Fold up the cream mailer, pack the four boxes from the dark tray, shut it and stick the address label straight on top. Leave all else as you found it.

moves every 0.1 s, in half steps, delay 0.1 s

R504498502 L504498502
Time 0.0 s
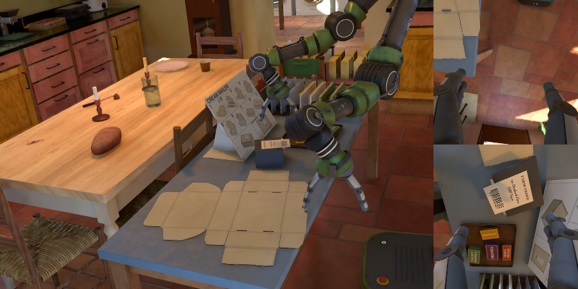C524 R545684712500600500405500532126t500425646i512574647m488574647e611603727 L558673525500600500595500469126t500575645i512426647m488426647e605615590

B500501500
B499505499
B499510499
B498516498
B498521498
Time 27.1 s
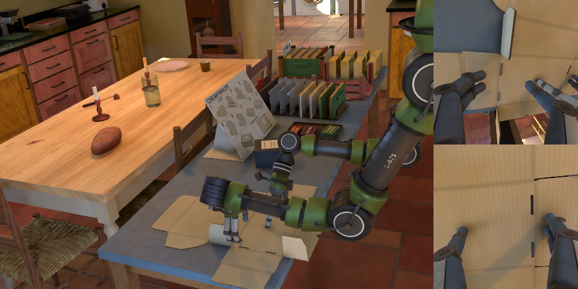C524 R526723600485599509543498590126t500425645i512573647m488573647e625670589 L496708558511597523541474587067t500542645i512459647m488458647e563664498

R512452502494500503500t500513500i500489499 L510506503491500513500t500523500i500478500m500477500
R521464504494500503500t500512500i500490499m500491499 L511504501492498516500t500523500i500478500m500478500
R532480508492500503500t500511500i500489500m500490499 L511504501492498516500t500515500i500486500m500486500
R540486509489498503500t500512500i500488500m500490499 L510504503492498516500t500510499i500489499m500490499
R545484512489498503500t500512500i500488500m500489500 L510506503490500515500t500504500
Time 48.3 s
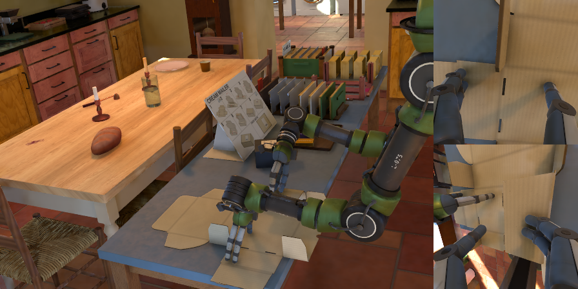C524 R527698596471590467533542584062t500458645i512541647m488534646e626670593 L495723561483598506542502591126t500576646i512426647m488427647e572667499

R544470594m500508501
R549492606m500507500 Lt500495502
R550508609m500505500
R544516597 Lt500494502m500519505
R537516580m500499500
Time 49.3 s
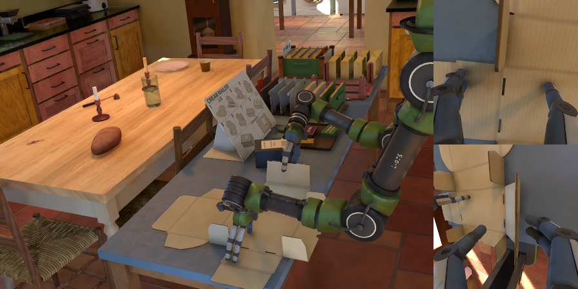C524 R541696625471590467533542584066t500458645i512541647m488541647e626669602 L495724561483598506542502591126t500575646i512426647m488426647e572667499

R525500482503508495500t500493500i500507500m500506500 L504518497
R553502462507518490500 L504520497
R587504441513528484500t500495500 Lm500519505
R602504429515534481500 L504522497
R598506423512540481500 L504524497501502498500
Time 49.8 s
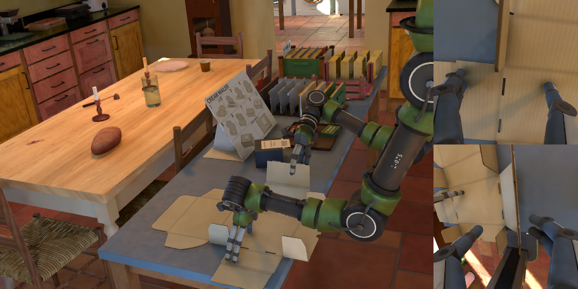C524 R553696617474594477548533581078t500452645i512547647m488547647e639672590 L495724561483598506542502591126t500575646i512426647m488426646e571667499

R585510422508542484500
R560516427504544488500 L504526497
R540522431501546494500
R522526435498546499500 L504528497
R514528438497546501500
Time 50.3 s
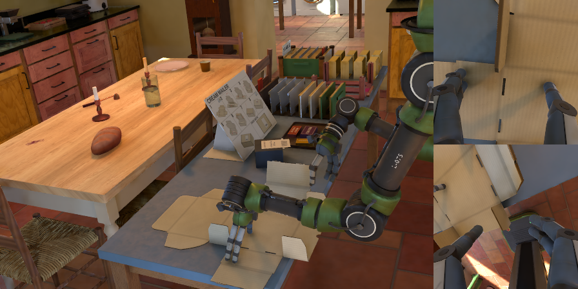C524 R566700601476596488575526561078t500452645i512547647m488547647e663671573 L495724561483598506542502591126t500575645i512426647m488426646e571667500

R509528439496546503500 Lm500518506
R505530437496548503500
R502536436495548502500
R495544435496546503500
R481564436495538504500 L504528497
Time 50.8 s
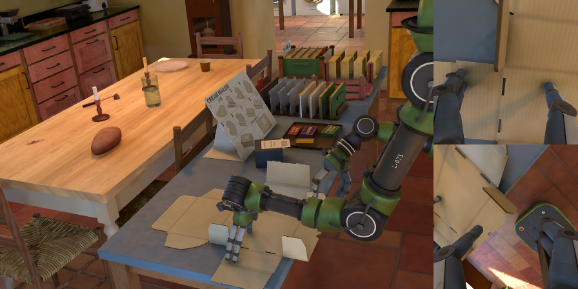C524 R568707588472596495591528530078t500452645i512548647m488547647e682666574 L495724561483598506542502591126t500575646i512426647m488426647e571667500

R467582442498526504500
R453594451498514504500
R445592463499506502500
R436566480
R433532495
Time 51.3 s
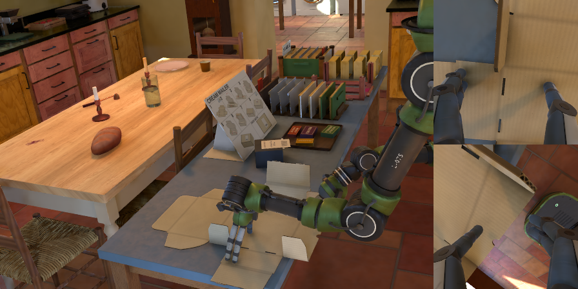C524 R558725578470595497594530519078t500452645i512548647m488547647e677668584 L495724562483598506542502591126t500575646i512426647m488426647e571667500

R445486506
R464452508
R469432511501500498500 Lt500494502
R463430515503500495500i500496500 Lm500518505
R461446514504498484500i500493501 L505528496501502498500
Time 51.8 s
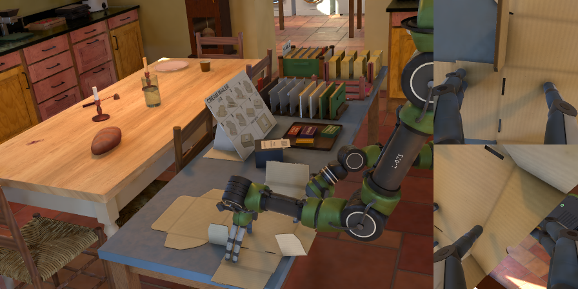C524 R550718580471596498594529518082t500452645i512554646m488547647e668670583 L495724562483598506542502591126t500575645i512426647m488426647e571667500

R462466512505496473500i500491501
R467484508508494463500i500489501
R470494505510492458500i500487501
R474500502512492455500i500486501
R474504502512492455500i500485501
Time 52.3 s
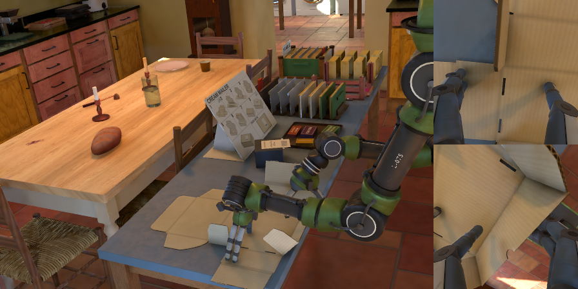C524 R544714581496600502597503523081t500452645i512553646m488547647e648673583 L495724562483598505541502591126t500575645i512426647m488426647e571667500

R474506502512492455500i500485500
R476508503512492455500i500485500
R477508506512494455500
R474510507514494455500
R471512508514494455500 Lt500493503
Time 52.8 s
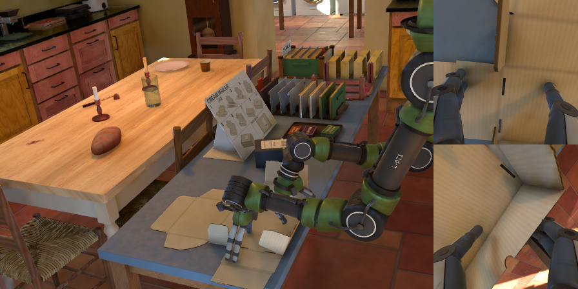C524 R541716583529595512592469525078t500452645i512547646m488547647e626671583 L495724562483598505541502591126t500575645i512426647m488426647e571667500

R471514508513492457500
R478520507509494469500
R487526503i500490501 L506522497
R496524503i500491501 L506492497
Rt500496501 L506464497504504497500m500517504
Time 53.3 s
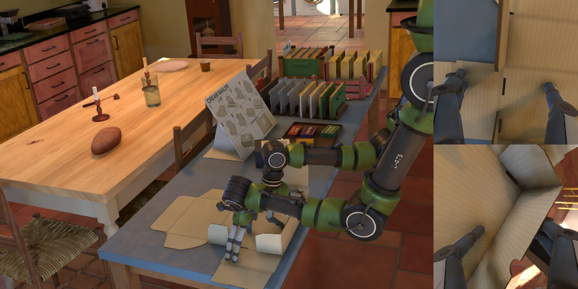C524 R537718584545587518584451526072t500457645i512546647m488547647e612666582 L495723561483598505542502591126t500575646i512426647m488429648e571667500

Rt500492501 L505458498
Rt500490501 Lt500501500m500497499
Rt500488501 L502488501503500499500t500505498m500487497
Rt500487500 Lt500505498m500485496
Rt500486500i500491500
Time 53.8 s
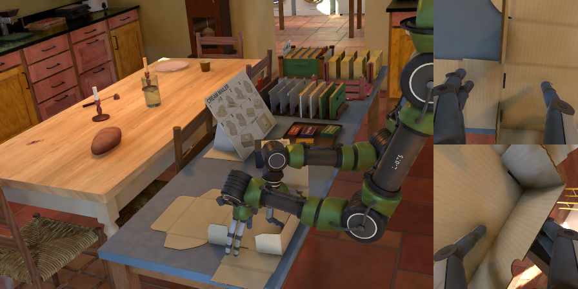C524 R536718584544588518584452526072t500458645i512547647m488547647e612666582 L495718561484598508543500591126t500573646i512426647m488431648e572667499

Rt500484500 Lt500502499
Rt500483500
Rt500482500
Rt500481500
Rt500480499i500493500 Lm500499500
Rt500479499
Rt500478499i500494501
Rt500477498i500495501 Lt500495500i500505500m500505500
Rt500476498 L496502503499500497500
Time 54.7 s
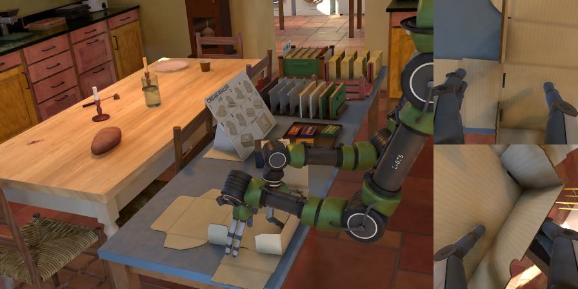C524 R537718584544588518584452526073t500456646i512545647m488547647e613667582 L496718561484598508543500591126t500574646i512428647m488427647e572667499

Rt500475497i500496500 L494502503t500495500i500504500m500504500
L492500503499500497500t500495500i500504500m500504500
Rt500474497i500497500 L492500503499500497500t500495500i500504500m500504500
Rt500473497 L492500503498500495500t500496500i500504500m500504500
Rt500472496i500498500 L489500503498500495500t500496500i500504500m500504500
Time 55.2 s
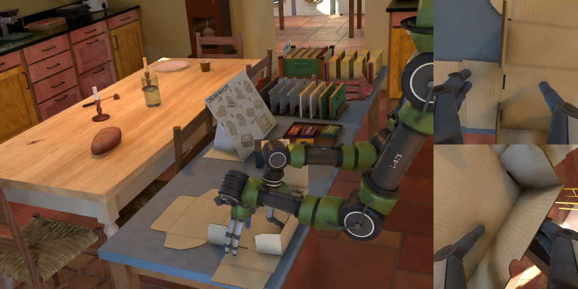C524 R537718584544588518584452526073t500456646i512545647m488547647e613667582 L494718562486599507543499591113t500565646i512435647m488435647e569666500

Rt500471496 L489500503498500495500t500496500i500504500m500504500
Ri500499500 L489502503498500495500t500496500i500504500m500504500
Rt500470495 L489502503499500493500t500496500i500504500m500503500
Rt500469495i500499500 L487502504t500496500i500504500m500503500
Rt500468495i500499500 L487500504498500495500t500496500i500504500m500504500
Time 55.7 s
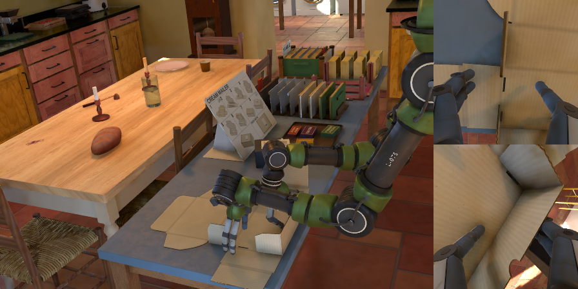C524 R537718584544588518584452526074t500455646i512546647m488547647e613667582 L492718562491599506542498591101t500559646i512441647m488440647e565664502

Rt500468494i500501500 L487500504498500495500t500496500i500504500
Rt500467494 L487500504499500493500t500496500i500504500m500504500
L487502504499500493500t500496500i500504500m500504500
Rt500468494 L487502504499500493500t500496500i500504500
L487500504t500496500i500504500m500504500
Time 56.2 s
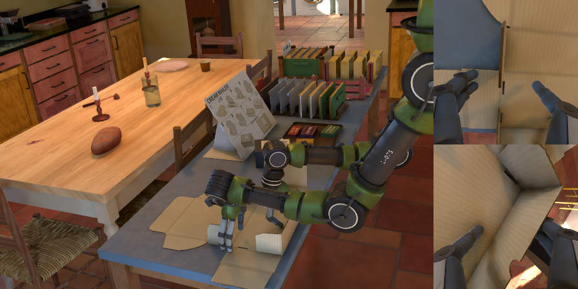C524 R537718584544588518584453526076t500454645i512547647m488547647e613667582 L489718563495600506542497591090t500553646i512447647m488446647e560662504

L489502503498500495500t500496500i500504500m500504500
Rt500467494 L487500503498500495500t500496500i500504500m500504500
Ri500501500 L487502503499500493500t500496500i500504500m500504500
Rt500467493 L487502504t500496500i500504500m500504500
L487500504498500495500t500496500i500504500m500504500
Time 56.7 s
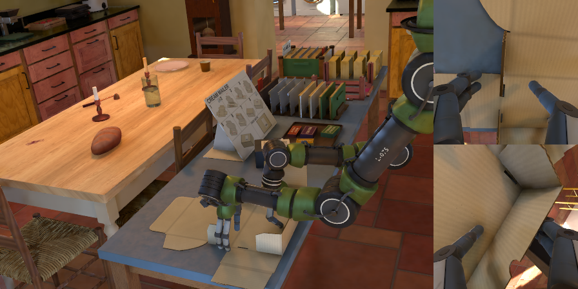C524 R537718584544588518584453526077t500453645i512548647m488547647e613667582 L487718564500600505542496591078t500547646i512453647m488451647e556659506

L487500504498500495500t500495500i500504500m500504500
L487500504499500493500t500495500i500504500m500504500
L487502504499500493500t500495500i500505500m500504500
L487502503499500493500t500495500i500505500m500505500
Ri500499500 L487500503498500495500t500495500i500505500m500505500
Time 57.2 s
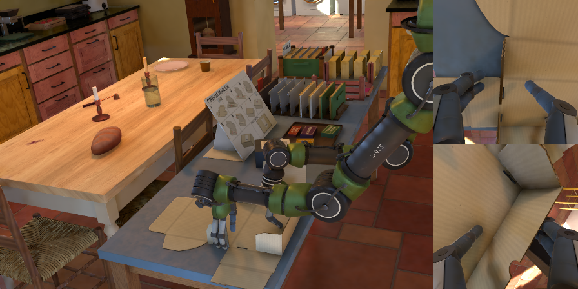C524 R537718584544588518584453526079t500452645i512548647m488547647e613667582 L485718564504600504542495591065t500540646i512459647m488457647e551656508

L489502503498500495500t500495500i500505500m500505500
L487500504498500495500t500495500i500505500m500505500
Rt500469494 L487502504499500493500t500495500i500505500m500505500
L487502504t500495500i500505500m500505500
Rt500470494 L487502504498500495500t500495500i500505500m500505500
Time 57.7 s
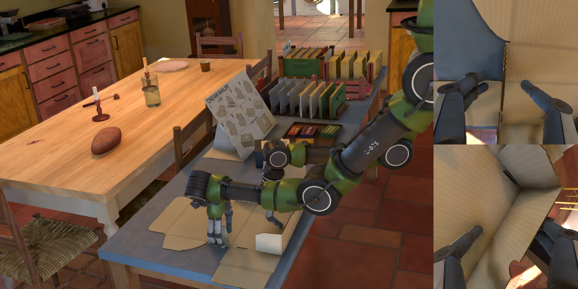C524 R537718584543588518584453526079t500452645i512548647m488547647e613667582 L482718565509600503542494591051t500533646i512466647m488464647e546652510

L487500504498500495500t500494500i500506500m500505500
L487500504498500495500t500494500i500506500m500506500
L489500503501500494500t500494500i500506500m500506500
L489502503500500496500t500494500i500506500m500506500
Ri500498500 L490502502500500496500t500494500i500506500m500506500
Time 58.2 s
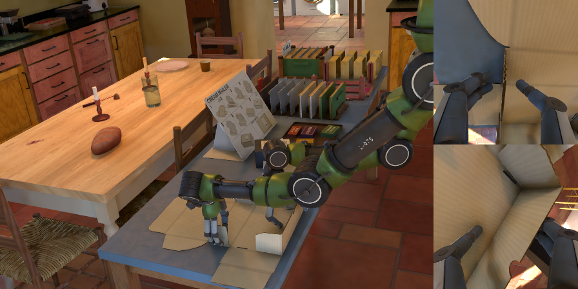C524 R537718584543588518584453526079t500452645i512548647m488547647e613667582 L480718566513599502542492591034t500524646i512474647m488472647e541647512

L490502502498500495500t500494500i500506500m500506500
L492502503t500494500i500506500m500506500
L492500503499500497500t500494500i500506500m500506500
Rt500471495 L495502502499500497500t500494500i500506500m500506500
L495500502t500494500i500506500m500506500
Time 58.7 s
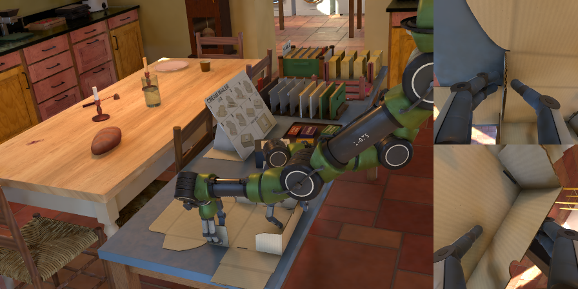C524 R537718584543588518584453526079t500452645i512548647m488547647e613667582 L479718566516599502541492591016t500515646i512483647m488481647e538643513

Lt500494500i500506500m500506500
Lt500494500i500506500m500506500
Lt500494500i500506500m500506500
Li500506500m500506500
Lt500499499i500502499m500506499
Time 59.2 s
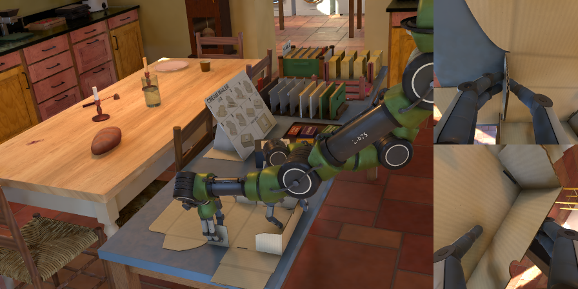C524 R537718584543588518584453526078t500452645i512548647m488547647e613667582 L478718566516599502541492591001t500508646i512490648m488489647e537642514

Lm500504499
Lt500488495i500510496m500508497
Rt500471495 Lt500477488i500518492m500515493
L497502501t500470481i500524488m500522488
Lt500472482i500524487
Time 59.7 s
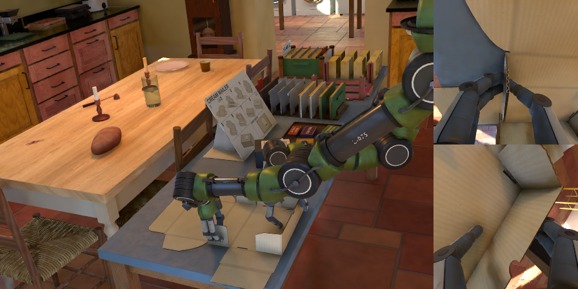C524 R537718584543588518584453526078t500452645i512548647m488547647e613667582 L478718566516599501541492591000t500505645i512491647m488491647e537642514

L497502501t500473483
Lt500474483
Rt500472495
hold
L497502501501500503500
L503500499500498513500
Ri500498500 L511498497500498527500
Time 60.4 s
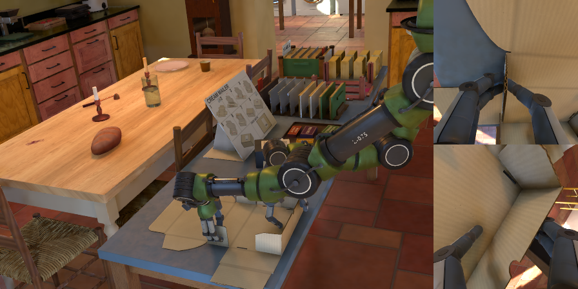C524 R537718584543588518584453526078t500452645i512548647m488547647e613667582 L478718566514599502541493591000t500505645i512491647m488491647e538644513

L519496494503496538500
L524494492508496542500
L526494493509498543500
L527496491512498542500m500523488
L527498491515500541500
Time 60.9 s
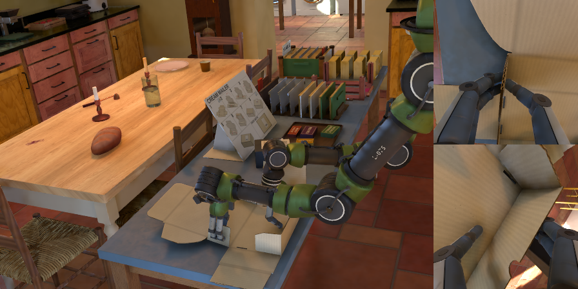C524 R537718584543588518584453526078t500452645i512547646m488547647e613667582 L481716565483598507540501592000t500505644i512491647m488491647e559661505

L528498490515500541500
L528500490515500541500
L528502490517498540500
L528504490517500540500
Rt500473496 L529506488517500540500
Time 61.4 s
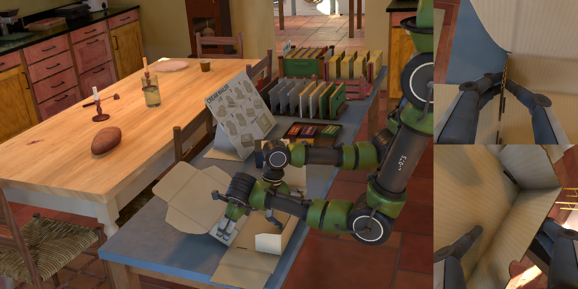C524 R537718584543588518584453526078t500452645i512547646m488547647e613667582 L485715564454587518539502592000t500505644i512491647m488491647e578670495

L529508488517500540500
L528512490519500541500
L528512490519500541500
L526514489517500540500
L525516490517500540500
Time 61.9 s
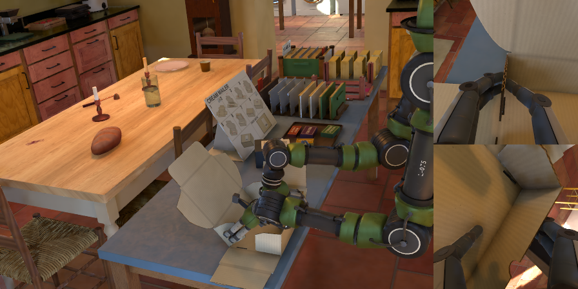C524 R537718584543588518585453526078t500452645i512547646m488547647e613667582 L489715562429565529539502592000t500505645i512491647m488491647e595673486

L523516490517500538500
L518516491513500527500
L513512493t500475484i500524487m500524487
hold
Ri500499501 L505508498
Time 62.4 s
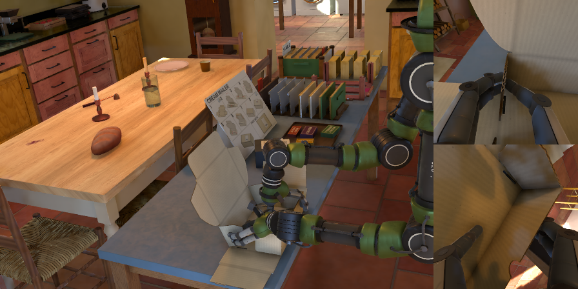C524 R537717584543588518585453526078t500452645i512547646m488547647e613667582 L491716561419549533539501592000t500505645i512491647m488491647e602673482

hold
R505524503502498492500 Lt500476486i500523489m500523488
R504524505502490492500i500499500 L509510496497504492500t500479488i500521490m500520489
R503524506502482492500 L514514491494508481500t500481490i500519491m500519490
R503524508502474492500 L520518488491508478500t500483491i500518492m500517491
R502524510502472492500t500474496 L523522487492506480500i500517492
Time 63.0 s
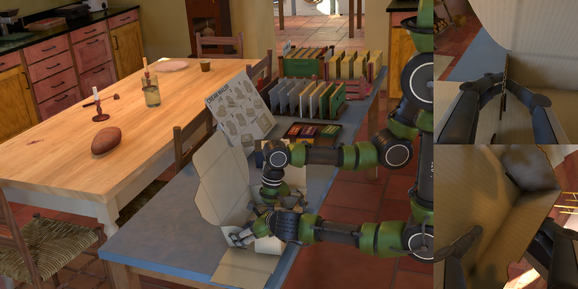C524 R536717585542588522582453533079t500452645i512548647m488547647e613667582 L492716560424554535541500591000t500506645i512492647m488491647e601673482

R503524508502478492500 L522522491497502494500t500484492i500515493m500516492
Ri500498500 L519518494504502509500i500514494
L513516497505500512500t500484492m500515492
Lt500484492m500514493
Ri500497499
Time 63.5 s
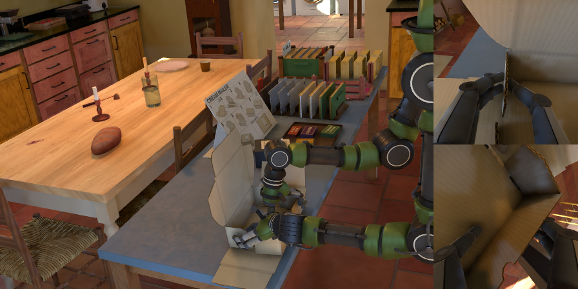C524 R536717585539589525580454538080t500451645i512549647m488547647e614667582 L494717559422552536542500591000t500506646i512492647m488492647e604673481

Ri500496499
Li500513495
R507522504
R511502501 Lt500485492
R518478500500494491500t500476496
R522462505496492503500
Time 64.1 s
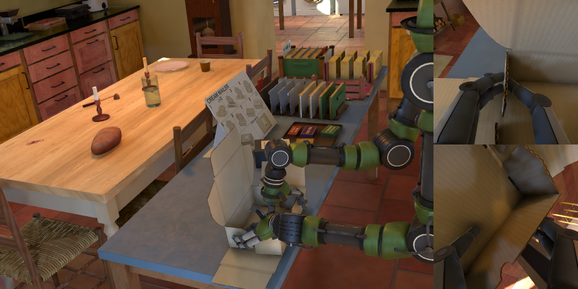C524 R537716585539588525580453539090t500439645i512546646m488547647e615667582 L494717559422552536542500591000t500506646i512491647m488492647e604673481

R525452513493490519500t500503501i500498501m500498500
R526452520488490532500t500524503i500494500m500493499
R528456524485490537500t500508503i500503501m500501500
R526462524484492539500t500506500i500504500
R524464524483492541500t500504500m500504500
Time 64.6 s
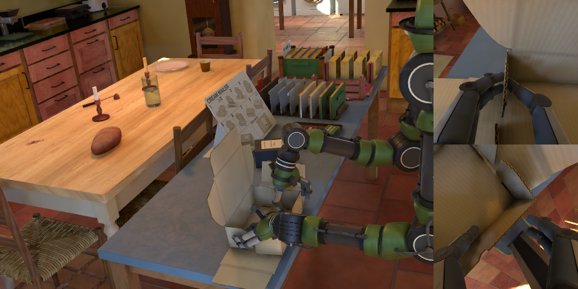C524 R542707589518597519584475548085t500443646i512546647m488546647e630671584 L494717559422552536542500591000t500506646i512492647m488492647e604673481

R525466526483492541500t500504500
R526466529483490541500t500505500
R532468534484486539500t500504500i500497500m500497500
R535470541485482537500t500510500i500492500m500492500
R542476549486478536500t500501500i500501500m500501500
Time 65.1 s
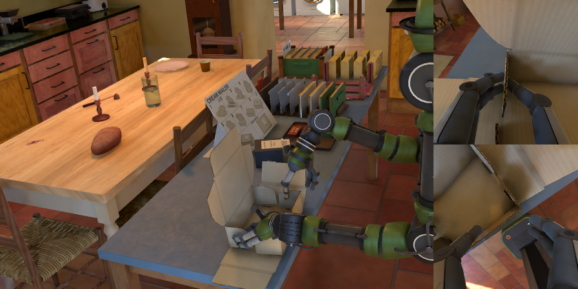C524 R547700596486599507582507556075t500452646i512545647m488545647e648673583 L494717559422552536542500591000t500506646i512492647m488492647e604673481

R548480559489474535500t500499500i500503500m500503500
R552482565491470531500
R555484569491468531500
R552484570492468529500
R552486570491468531500
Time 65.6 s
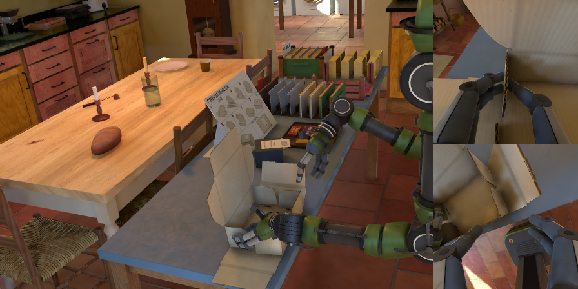C524 R557695609463593493563531571078t500452646i512547647m488547647e656672576 L494717559422552536542500591000t500506646i512492647m488492647e604673481

R545488575492468532500
R534494583494470533500
R514502595498474535500
R498508605499478538500
R486512601500482536500
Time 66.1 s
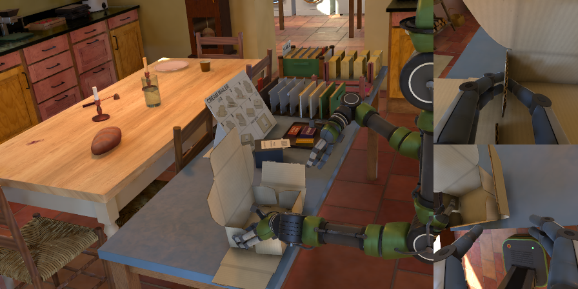C524 R563694628443579479537547580078t500452646i512547647m488547647e647673582 L494717559422552536542500591000t500506646i512492647m488492647e604673481

R485512591501486532500
R487508561502490521500
R493504530502496510500
hold
hold
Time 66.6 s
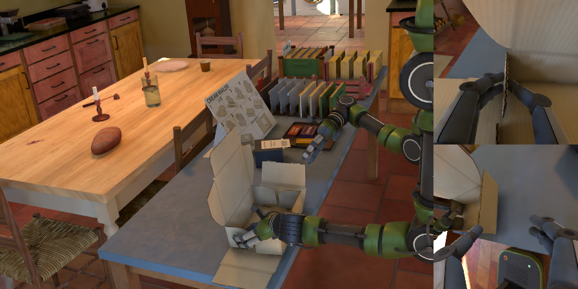C524 R560696640433570475523552582078t500452646i512547647m488547647e642672593 L494717559422552535542501591000t500506646i512492647m488492647e604673481

hold
hold
R472512506496494498500t500504500i500495500m500495500
R443524514492488498500
R410536521488480498500t500504500i500495500m500495500
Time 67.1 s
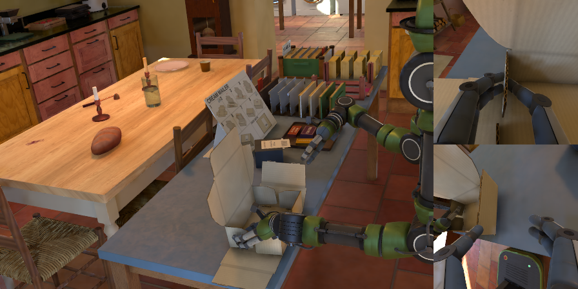C524 R556698641434570472521553582073t500454646i512544647m488544647e639672596 L495717559422552535542501591000t500506646i512492647m488492647e604673481

R394544526483478498500t500505500i500496500m500496500
R390540517483476498500t500502500i500498500m500498500
R399530504484478496500t500508499i500494500m500494500
R424508477488482496500t500502500i500498500m500498500
R448490453492486498500t500508499i500494499m500494499
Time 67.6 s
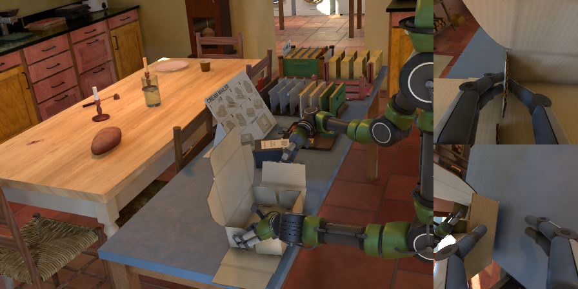C524 R534705643442566453509563577060t500461645i512539647m488539647e621663616 L495717559422552535542501591000t500506646i512492647m488492647e604673481

R465480437494488499500t500498500i500501500m500501500
R470476431496490500500
R471480429t500495500 Lt500484492i500512496
R470488428498494499500t500496500
R470498428
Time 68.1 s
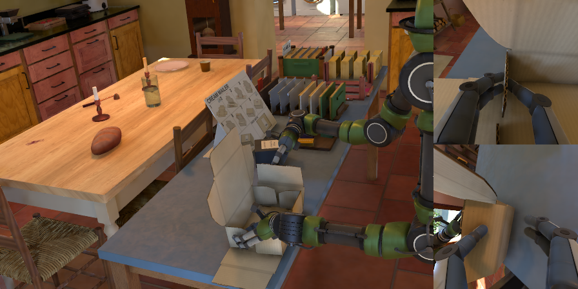C524 R527701629446565447504565576062t500459645i512539647m488539647e618664611 L495717559422552535542501591000t500506646i512491647m488492647e604673481

R470506428500496500500
R473514430505498498500t500498501
R476522434511502497500t500499501
R487522446520506492500
R496518460527512487500
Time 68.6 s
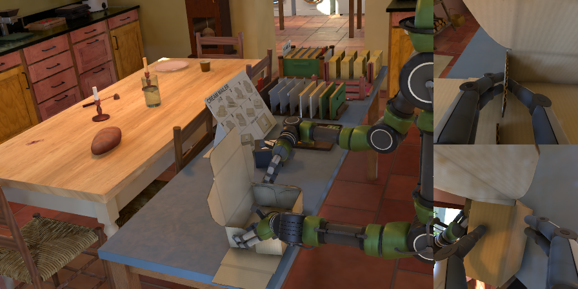C524 R521704615448569450505561579064t500458646i512539647m488539647e619666604 L495717559422552535542501591000t500506646i512491647m488492647e604673481

R505512469535516484500
R508510475536516483500t500501500
R506506483526512489500
hold
Rt500501500
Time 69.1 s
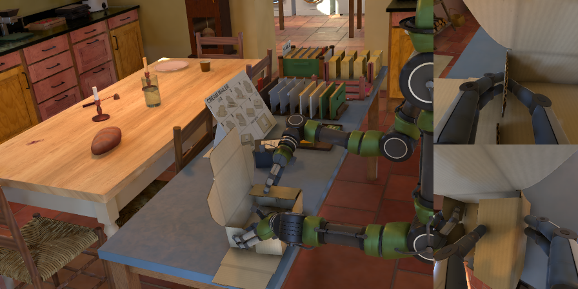C524 R522707611452583471519542589064t500458646i512539647m488539647e625670597 L495717559422552535542501591000t500506646i512492647m488492647e604673481

Rt500501499
Rt500502499
R501500498504502497500t500504500i500496500m500496500
R500506496516506495500t500505500i500495500m500495500
R500510491529512492500t500505500i500495500m500495500
R500516491540516492500t500505500i500495500m500495500
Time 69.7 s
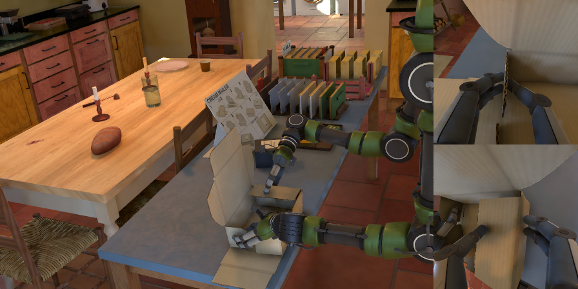C524 R522707610453585476521537590059t500460645i512536647m488536647e627670595 L495717559422552535542501591000t500506646i512491647m488492647e604673481

R500516491544520493500t500505500i500499500m500495500
R501520494543520495500t500505500m500501500
R502522496540518496500t500501500i500501500
R502524501535516498500t500505499i500495499m500495499
R503524504529512501500
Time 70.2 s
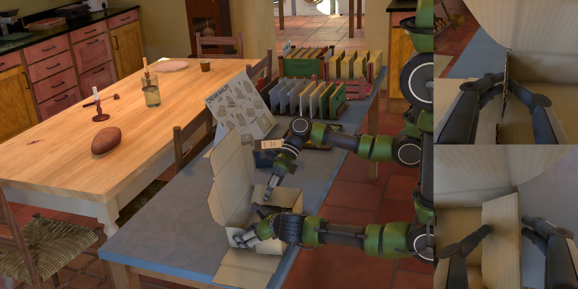C524 R522711610456589510535507593052t500465645i512534647m488534647e633672589 L495717559422552535542501591000t500506646i512492647m488492647e604673481

R504526505520510506500i500495499
R504528505514506507500t500504500i500496500m500496500
R505528507507502508500t500504500i500496500m500496500
R506526510500498509500
R505524512493494510500t500503500i500496500m500496500
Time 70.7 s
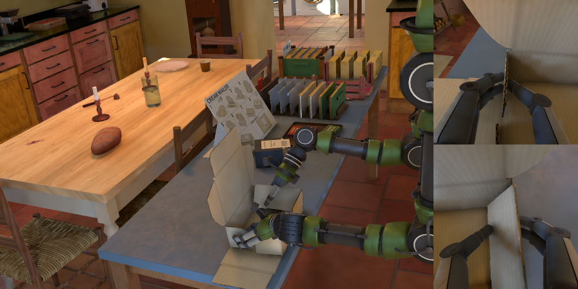C524 R523717611453586523540497592038t500471644i512527646m488527646e638672586 L495717559422552535542501591000t500506646i512492647m488492647e604673481

R506522510490492511500t500503500
R502520510495494509500t500503500i500497500m500497500 L505514498
R500518509503498508500t500503500
R498516508508502506500t500504500i500498500m500498500
R501512507509504505500t500505500
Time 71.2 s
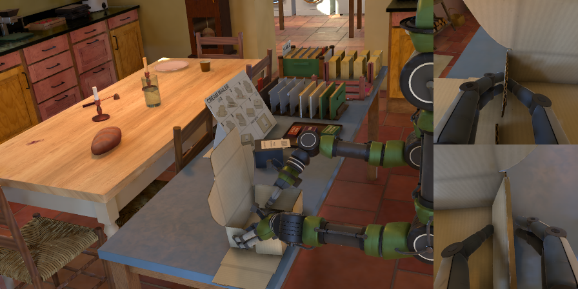C524 R523720613447582518536503593033t500472644i512523646m488523646e639673586 L495717559422552535542500591000t500506646i512492647m488492647e604673481

R501510507510506503500t500506499i500498499m500498499
R501508507510506503500t500506499i500498499m500498499
R502508505510506503500t500507498i500497499m500497499
R502504505508506502500t500507499
R502500505508504502500t500507499i500497500m500497500
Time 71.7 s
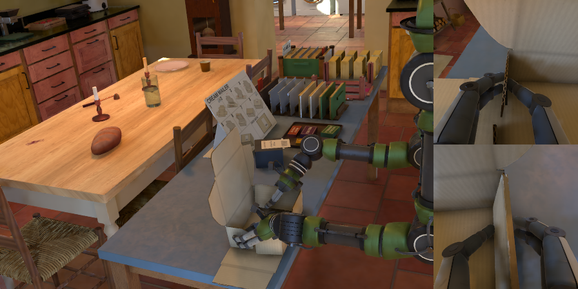C524 R523721614445579526540498592028t500474644i512520645m488520645e642673585 L495717559422552535542500591000t500506646i512492647m488492647e604673481

R503498506508504502500t500508498m500497499
R502498505t500512497i500495499m500494499
Rt500513497i500494499m500494499
Rt500513497i500494499m500494499
Rt500514496i500493498m500493498 Li500510496m500515492
